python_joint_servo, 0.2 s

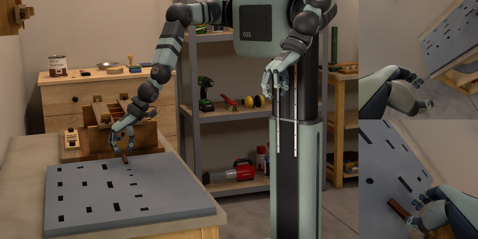R joints 97 -14 4 66 27 -2 36, 623 -156 60, 0 0 -100, 86 -50 0, 23, tips 13 22 104, 20 58 106, 5 57 106, -9 34 55. L joints 152 22 -25 119 -19 2 -40, 473 348 269, 0 0 -100, -98 19 0, 35, tips 13 -16 104, 20 -63 105, 5 -63 105, -8 -34 55. Torso joints 831. Base. Camera 1602 1198 540, -66 -72 -23, -73 68 -5
right.servo_j([1.691, -0.240, 0.078, 1.146, 0.477, -0.030, 0.620])
right.gripper.move(0.023)
right.move_thumb(0.013, 0.022, 0.104)
right.move_index(0.020, 0.058, 0.106)
right.move_middle(0.005, 0.057, 0.106)
right.move_ring(-0.009, 0.034, 0.055)
left.servo_j([2.661, 0.384, -0.439, 2.081, -0.334, 0.026, -0.705])
left.gripper.move(0.035)
left.move_thumb(0.013, -0.016, 0.104)
left.move_index(0.020, -0.063, 0.105)
left.move_middle(0.005, -0.063, 0.105)
left.move_ring(-0.008, -0.034, 0.055)
torso.move(0.831)
base.move(0.000, 0.000, 0.000)

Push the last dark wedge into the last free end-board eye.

right.servo_j([1.660, -0.242, 0.071, 1.119, 0.474, -0.025, 0.614])
right.move_thumb(0.013, 0.021, 0.104)
right.move_ring(-0.009, 0.034, 0.054)
left.gripper.move(0.034)
left.move_index(0.020, -0.062, 0.105)
